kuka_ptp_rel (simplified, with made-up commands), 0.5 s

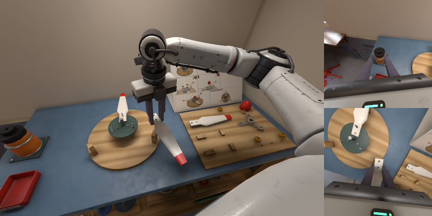R joints 89 41 -78 104 -88 101 64, 447 -176 139, 0 0 -100, -1 -100 0, 29. L joints 96 69 -85 127 -126 77 68, 542 304 225, 74 9 -67, 12 -99 0, 43. Torso joints 377. Base. Head -28 42. Camera 144 -39 492, 66 -35 -67, -47 -88 0

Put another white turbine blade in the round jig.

R: PTP_REL {A1 1.33, A2 -10.29, A3 -0.64, A4 -9.57, A5 -0.53, A6 0.28, A7 20.99}
R: GRIP(0.2)
